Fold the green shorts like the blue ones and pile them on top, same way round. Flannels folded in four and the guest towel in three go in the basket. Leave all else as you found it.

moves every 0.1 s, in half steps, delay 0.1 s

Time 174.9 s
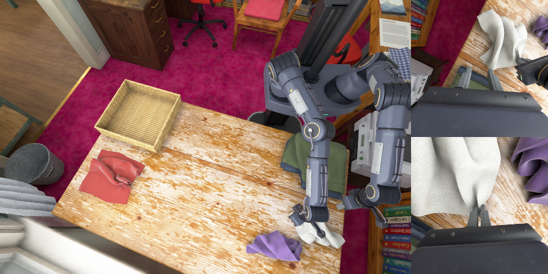C566 R600767261500600501415500447005e604678333 L642733268501600491401500489038e649639343

hold
R499510504
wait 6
R496502507 L496508501502504500500
R490496511500502500500 L494514500502508500500
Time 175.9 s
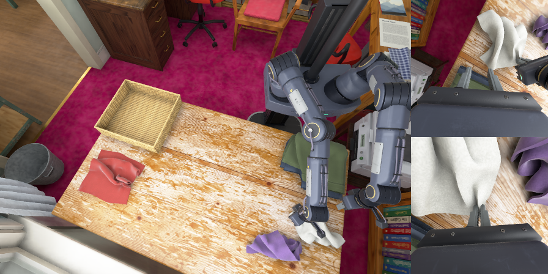C566 R600767261500600500415500447004e604678333 L642733268501600491401500489038e649639343

R488494511500506500500 L494516500502510500500
R491494513498510500500 L494512500502510501504
R489494513498516500500 L494514500504510501500
R487496514500522500500 L493516498504510499505
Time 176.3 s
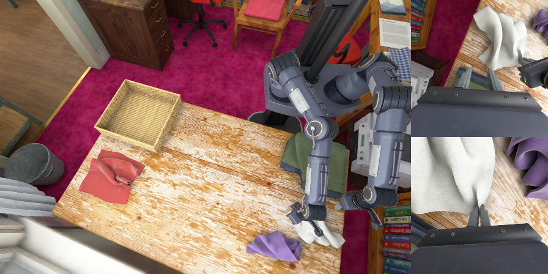C566 R598766263500600500413500450004e606674334 L640736268501600493400500495038e649642341

R487498514500524500500 L491518498502510500500
R487498514500524500500 L491516498502510500500
R485498514500526500500 L494516500502508500500
R484500517500526500500 L494514500502508501504
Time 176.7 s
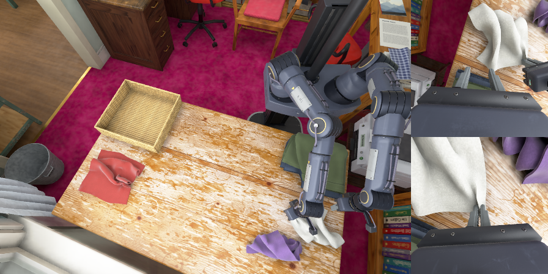C566 R595765265500600500406500465004e607670334 L639739267500600496400501503043e649646339

R484500517500526500500 L494516500504510501500
R484500517500524500500 L494516500504510499500
R482500519500524500500 L494516500502510500500
R480500519500526500500 L494516500502508500503
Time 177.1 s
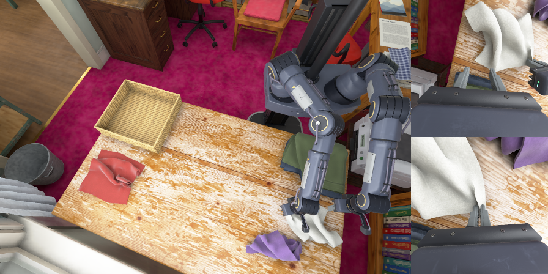C566 R591765268500600500402500483004e607667335 L637742266500600498400501509047e650650337

R480500519500526500500 L494516500502510501500
R480500519500524500500 L494514500502510501500
R489500513500516500500 L496508499
hold
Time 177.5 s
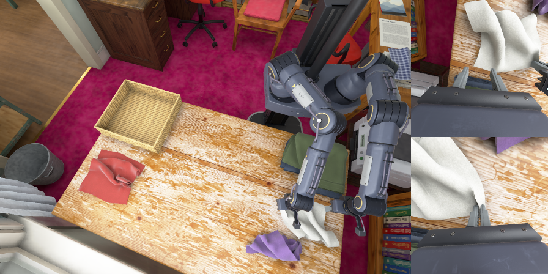C566 R587765272500600500400500502004e607663335 L636745265500600500401500517050e650654335

L500502502
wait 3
L500500502
R500500502 L500498502
hold
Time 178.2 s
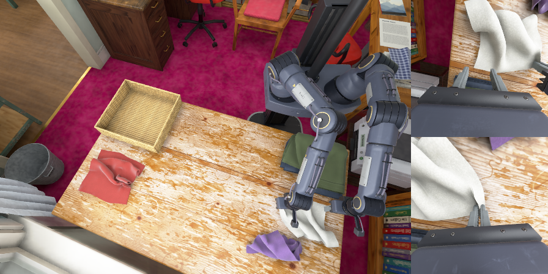C566 R587765273500600500400500503004e607663335 L636745265500600500401500517050e650654335

hold
hold
L494524516500508500500
L485544529500514500500
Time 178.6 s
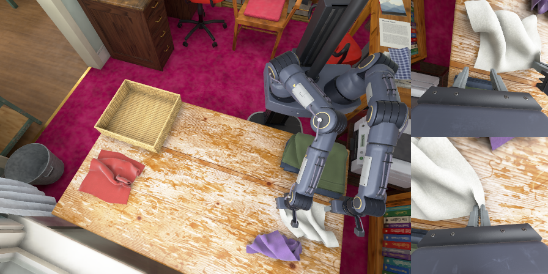C566 R587765273500600500400500503004e607663335 L635747266500600500402500519050e650654335

L484554533500516498500
L486552526500516498500
L492552518500516500500
L497550511500514500500
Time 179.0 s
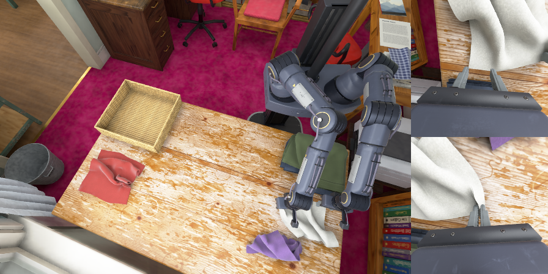C566 R587765273500600500400500503004e607663335 L632756271501600500404501529050e647656336

L500552506
L499548502
L500530502
hold
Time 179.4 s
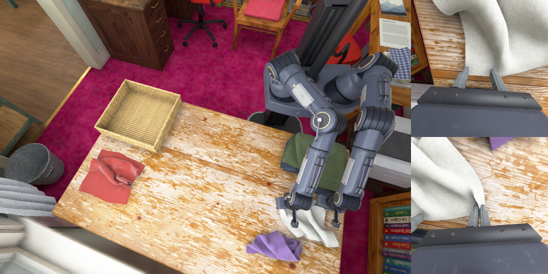C566 R587765272500600500400500503004e607663335 L632767272501600501406501534050e647663335

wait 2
L500504502
L500506502
L500508502
L500508502
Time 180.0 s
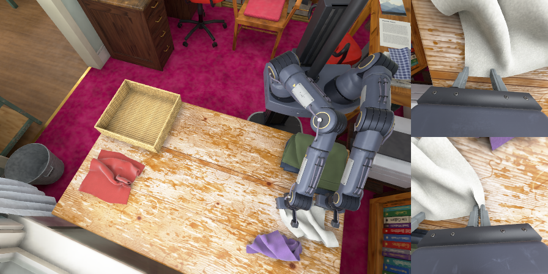C566 R587765273500600500400500503004e607663335 L632767272501600500406501534050e647664334

L500508502
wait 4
L500510502500500500495
L500508502
hold
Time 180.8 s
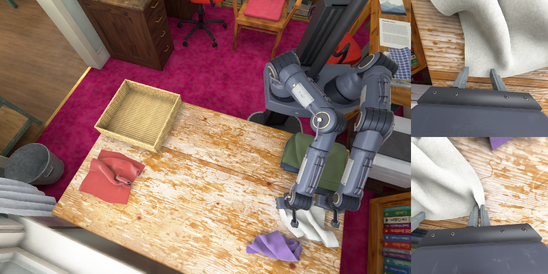C566 R587765273500600500400500503004e607663335 L632767272500600500406500534050e647664334

hold
L501508504500500500496
hold
L501508504500500500495
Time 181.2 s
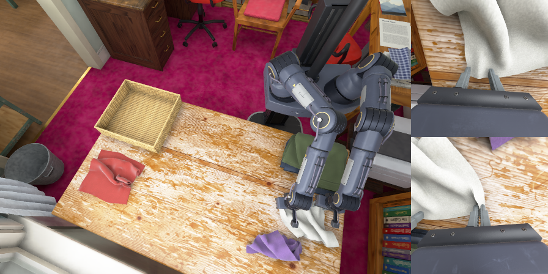C566 R587765273500600500400500503004e607664335 L631767272500600500406500534041e647664334

L499508504
L499508504500500500496
hold
L499508504500500500495
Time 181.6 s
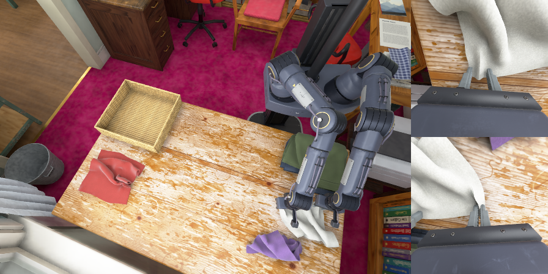C566 R587765273500600500400500503004e607663335 L631767272500600500406500534033e647664334

hold
L499510504500500498496
hold
L500508506502500500495
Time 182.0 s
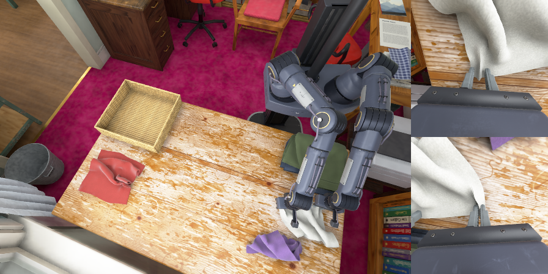C566 R587765273500600500400500503004e607663335 L631767272501600500406501534024e647664334

hold
L501510504500500500496
hold
L501508506500500500495
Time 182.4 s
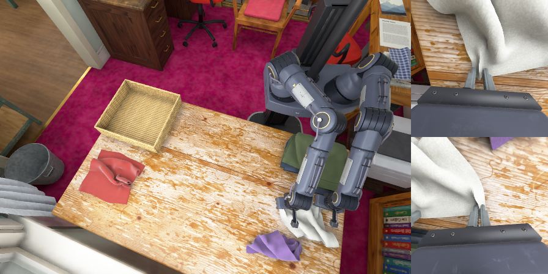C566 R587765273501600500400501503004e607663335 L630767272500600500406500534016e646664334

hold
L501510506502500500494
L500510506501500498494
hold
